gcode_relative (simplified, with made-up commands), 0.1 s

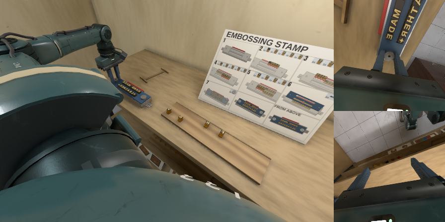R 260 -404 257, 0 0 -100, 0 100 0, 110. L 273 682 47, -1 0 -100, -97 -24 1, 26. Base. Head 49 47. Camera 81 60 441, 45 52 -73, 76 -65 0

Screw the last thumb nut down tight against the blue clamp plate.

T2 G91 G1 X0.0 Y0.0 Z0.0 A-0.2 B0.2 C-11.2 S0.3
